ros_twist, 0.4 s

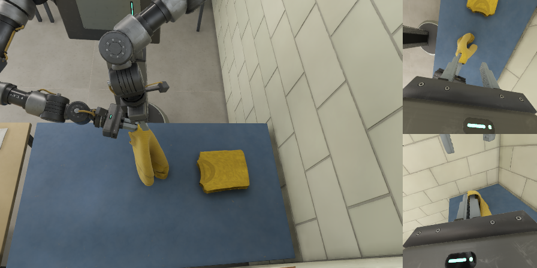R 514 110 1207, 17 98 -14, 98 -17 0, 3. L 538 124 1304, -1 17 -98, 100 7 1, 50. Base. Camera 976 158 2075, -44 17 -88, 7 99 15

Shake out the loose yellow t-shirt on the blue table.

right_twist: {linear: {x: 0.000, y: 0.000, z: 0.000}, angular: {x: 0.00, y: 0.00, z: 0.00}}
right_gripper: {position: 0.006}
left_twist: {linear: {x: 0.006, y: 0.091, z: 0.091}, angular: {x: 0.00, y: 0.00, z: 0.27}}
left_gripper: {position: 0.050}
cmd_vel: {linear: {x: 0.000, y: 0.000}, angular: {z: 0.000}}
